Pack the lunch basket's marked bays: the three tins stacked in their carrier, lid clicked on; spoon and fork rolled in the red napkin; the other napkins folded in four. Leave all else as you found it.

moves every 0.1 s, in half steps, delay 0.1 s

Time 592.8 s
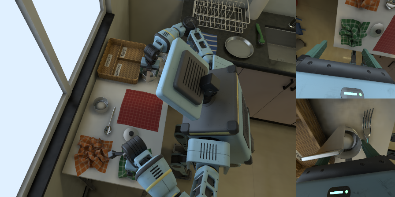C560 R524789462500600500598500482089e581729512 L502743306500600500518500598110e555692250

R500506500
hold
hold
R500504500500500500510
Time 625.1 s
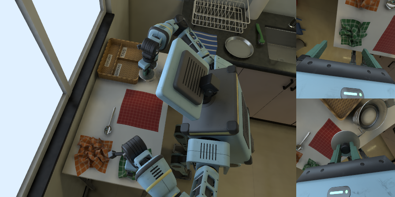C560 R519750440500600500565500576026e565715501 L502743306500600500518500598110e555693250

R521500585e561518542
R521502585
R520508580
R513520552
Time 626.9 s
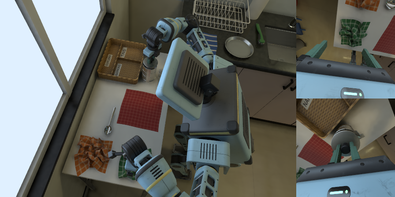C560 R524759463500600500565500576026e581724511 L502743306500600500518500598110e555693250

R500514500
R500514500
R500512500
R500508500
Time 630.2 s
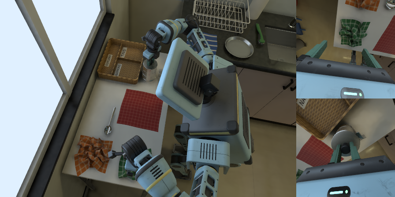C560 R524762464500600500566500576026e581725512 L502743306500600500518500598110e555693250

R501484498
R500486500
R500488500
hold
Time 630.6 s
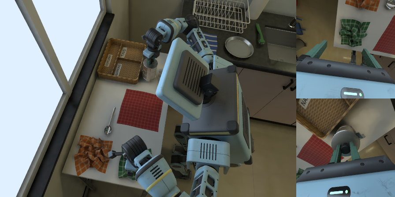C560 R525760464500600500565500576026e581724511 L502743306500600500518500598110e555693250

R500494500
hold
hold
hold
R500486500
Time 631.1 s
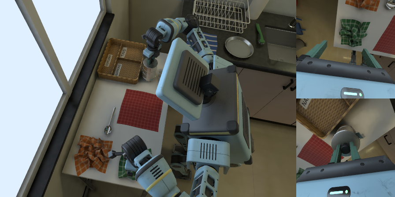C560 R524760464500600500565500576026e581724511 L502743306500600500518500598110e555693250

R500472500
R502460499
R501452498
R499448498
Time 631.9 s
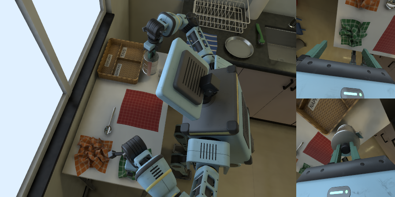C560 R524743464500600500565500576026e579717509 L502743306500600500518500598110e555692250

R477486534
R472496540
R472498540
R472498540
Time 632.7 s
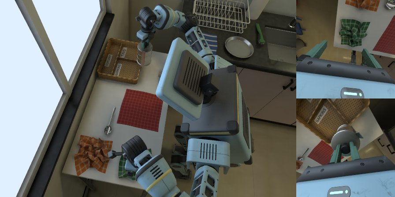C560 R513741480500600500565500576026e576718508 L502743306500600500518500598110e555693250

R472498540
R472498540
R472496540e491492492
R474496539
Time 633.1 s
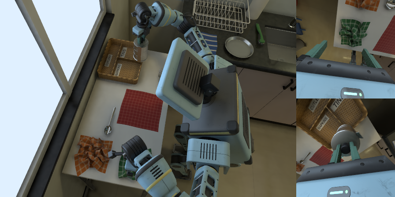C560 R507741489500600500565500576026e574718507 L502743306500600500518500598110e555693250

R474496539
R472496540
R472498540
R472498540
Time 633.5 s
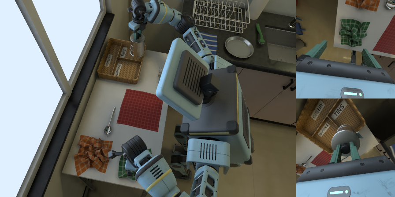C560 R501740498500600500565500576026e570717504 L502743306500600500518500598110e555693250

R474498539
R473502537
R477510534
R485526521
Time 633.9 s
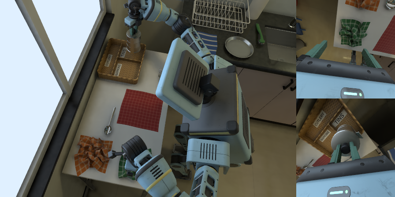C560 R495741506500600500565500576026e565717501 L502743306500600500518500598110e555693250

R494538508
R499534502
R500522500
hold
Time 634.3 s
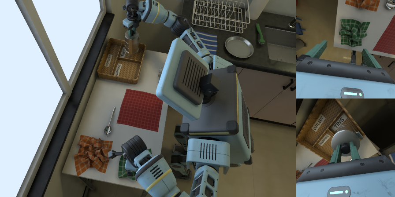C560 R494749508500600501565500576026e566720503 L502743306500600500518500598110e555693250

R501500498
hold
hold
hold
R500504500
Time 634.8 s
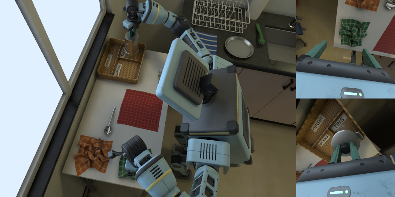C560 R494750508500600500565500576026e566720503 L502743306500600500518500598110e555693250

R500510500
R500520500
R500524500
R500526500
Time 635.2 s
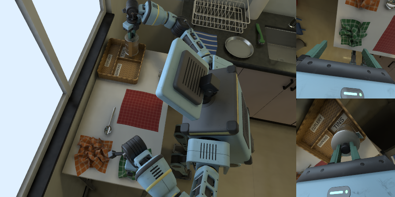C560 R494754508500600500565500576026e567722504 L502743306500600500518500598110e555693250

R502524499
R502520499
R500514500
R499506498
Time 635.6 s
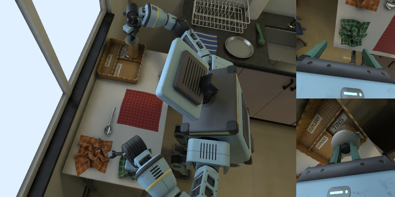C560 R494759508500600500566500576026e568725505 L502743306500600500518500598110e555693250

R499504498
R500504500
R502504499
R502506499
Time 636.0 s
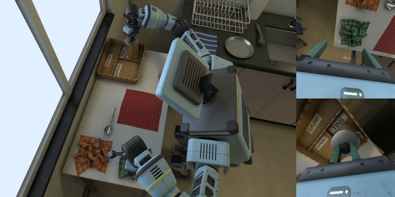C560 R494761508500600500565500576026e568726506 L502743306500600500518500598110e555693250

R500506500
R500504500
R500500500
hold
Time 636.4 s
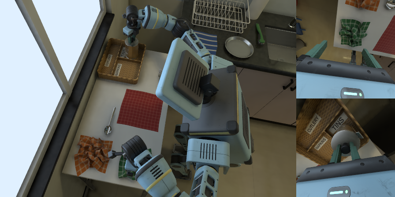C560 R494762508500600500565500576026e568726506 L502743306500600500518500598110e555693250

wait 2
R500500500500500500514
R500496500500500500516
R500486500
R500478500500500500504
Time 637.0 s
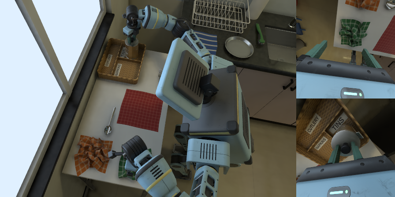C560 R494762508500600500565500576042e568726506 L502743306500600500518500598110e555693250

R500472500e496484495
R502474499e501482496
R501484498
hold
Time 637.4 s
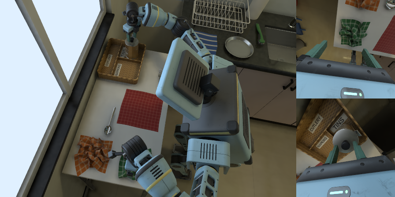C560 R494756508500600500565500576045e568723505 L502743306500600500518500598110e555693250

hold
hold
hold
R500478500500502500500
R505460496500504500500
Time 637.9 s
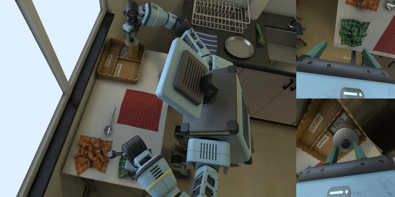C560 R494756508500600500566500575045e567722504 L502743306500600500518500598110e555693250

R527464473500512500500
R552482449500524500500
R565494439500530500500
R568502434500532500500
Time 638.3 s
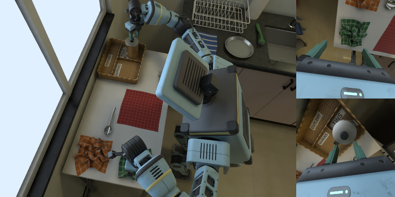C560 R501749501500600500574500567045e574721508 L502743306500600500518500598110e555693250

R567510432498534499500
R565514433498534499500
R562524434500534500500e538508516
R559532432500536500497e535504513
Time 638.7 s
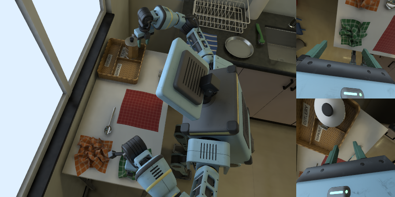C560 R515751486500600501588500547045e583724512 L502743306500600500518500598110e555692250

R555542432498536499500
R549550433498536499500
R546556436498534499500
R542558439498534501496
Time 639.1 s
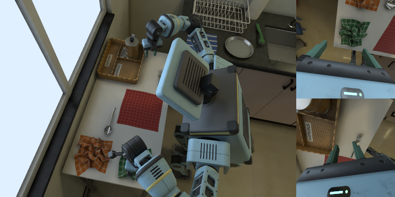C560 R526761472500600501598500522042e588726514 L502743306500600500518500598110e555693250

R542560439500534500500
R540560438500534500500
R539562441498534501500
R538564445498532501500
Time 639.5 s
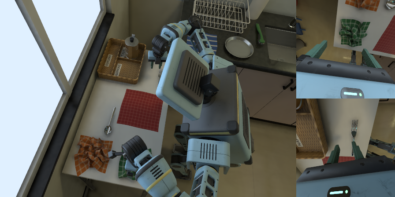C560 R535774459500600501600500497038e587730514 L502743306500600500518500598110e555693250

R527574458500524500500e487514500
R517580474499516498497e484518496
R507568488e492520500
R501550496498502501500
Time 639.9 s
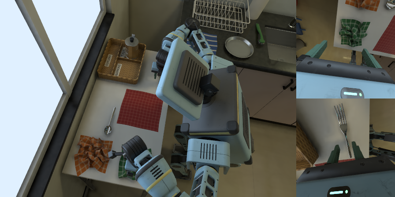C560 R541790451501600500598500481035e584733514 L502743306500600500518500598110e555693250

R500526500
R501512502
R500508500
R500508500
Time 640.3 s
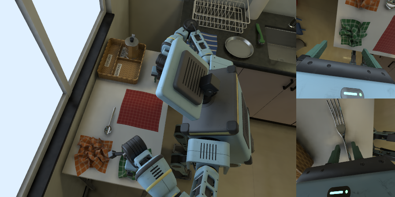C560 R541795451500600500598500481035e584735514 L502743306500600500518500598110e555693250

R500506500
R500504500
hold
hold
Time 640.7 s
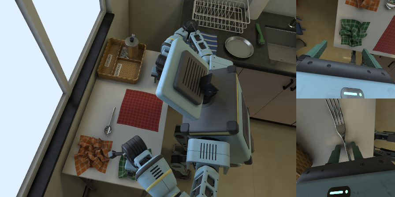C560 R541796451500600500598500481035e584736514 L502743306500600500518500598110e555693250

hold
R500502500500500500494
hold
R500502500500500500494
hold
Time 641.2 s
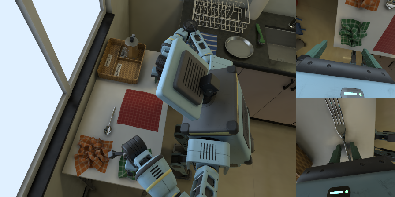C560 R541797451500600500598500481024e584736514 L502743306500600500518500598110e555693250

R500500500500500500494
hold
R498500501500500500494
hold
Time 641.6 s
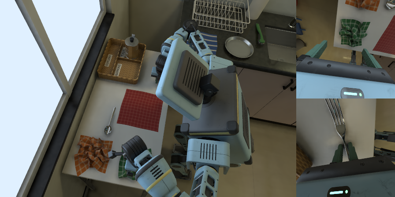C560 R541797451500600500598500481012e584736514 L502743306500600500518500598110e555693250

R500500500500500500496
hold
R500500500500500500497
hold
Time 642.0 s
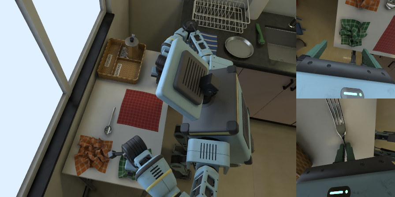C560 R541797451500600500598500481007e584736514 L502743306500600500518500598110e555693250

hold
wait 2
R500484500
R500464500
R496446493
